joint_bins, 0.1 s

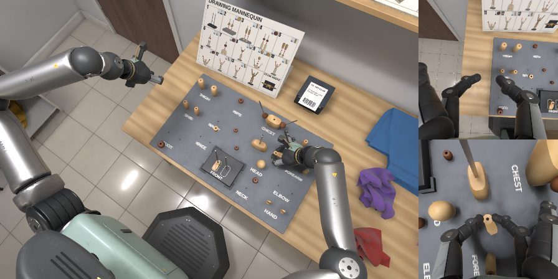R joints 87 38 -101 73 -56 24 135, 644 -162 32, 5 50 -86, 100 -9 1, 13, tips 0 -17 144, 23 93 137, 0 13 146, -23 93 137. L joints 138 61 -123 113 -70 1 -131, 590 348 262, 50 -1 -87, -1 -100 0, 27, tips 0 23 145, 23 -102 129, 0 -21 147, -23 -102 129. Torso joints 651. Base. Camera 304 -163 1049, 22 25 -94, 55 -83 -9

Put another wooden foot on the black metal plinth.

128 128 128 128 128 128 128 0 128 128 128 128 126 129 128 128 128 128 126 129 128 128 128 128 128 128 128 55 128 128 128 128 128 128 128 128 128 128 128 128 128 128 128 128
